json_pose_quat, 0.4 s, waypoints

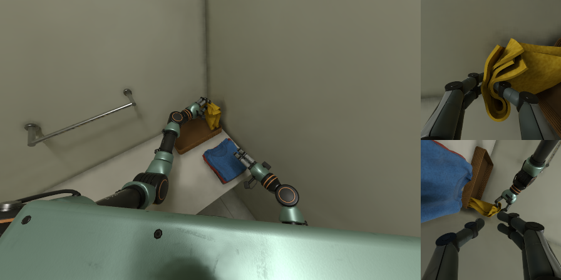R 417 -98 234, 75 61 -24, -11 47 87, 21, tips 0 -20 146, 12 19 147, -12 19 147. L 727 76 230, 80 -55 -23, -19 13 -97, 4, tips 0 10 145, 12 -10 147, -12 -11 147. Base. Head 5 57. Camera 122 5 790, 54 5 -84, 9 -100 0
{"right": {"position": [0.417, -0.098, 0.234], "rotation": [0.384, 0.169, 0.768, 0.484], "gripper": 0.021, "thumb": [0.000, -0.020, 0.146], "index": [0.012, 0.019, 0.147], "middle": [-0.012, 0.019, 0.147]}, "left": {"position": [0.727, 0.076, 0.230], "rotation": [0.287, -0.365, 0.695, -0.549], "gripper": 0.004, "thumb": [0.000, 0.010, 0.145], "index": [0.012, -0.010, 0.147], "middle": [-0.012, -0.011, 0.147]}, "base": [0.000, 0.000, 0.000], "head": [0.087, 0.995]}

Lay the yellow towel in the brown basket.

{"right": {"position": [0.417, -0.097, 0.234], "gripper": 0.022}, "left": {"position": [0.662, 0.178, 0.125], "rotation": [0.177, -0.328, 0.821, -0.432], "gripper": 0.000, "thumb": [0.000, -0.020, 0.126], "index": [0.012, 0.016, 0.133], "middle": [-0.012, 0.014, 0.134]}}
